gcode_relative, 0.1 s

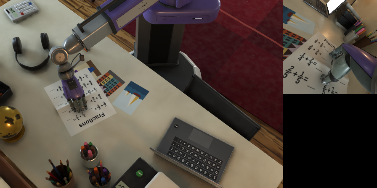R 450 -418 14, 0 0 -100, 90 44 0, 72, tips 15 4 122, 21 91 122, 4 91 123, -12 91 120, -28 91 104. Camera 1167 -239 1264, -51 6 -86, 6 100 3

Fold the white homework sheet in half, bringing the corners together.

G91 G1 X0.0 Y0.0 Z0.0 A0.0 B0.0 C0.0 S71.0
M100 (index) 0.1 -2.8 0.6
